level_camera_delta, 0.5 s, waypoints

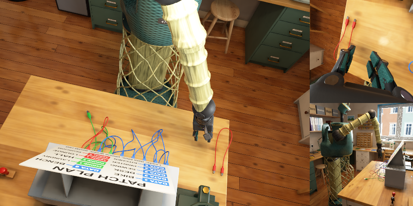R 337 991 413, 26 96 -9, -94 28 18, 44. Base. Camera 1146, 10 86 49, 99 -12 0

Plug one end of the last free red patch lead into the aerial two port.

R568537523511485510500 B500500500
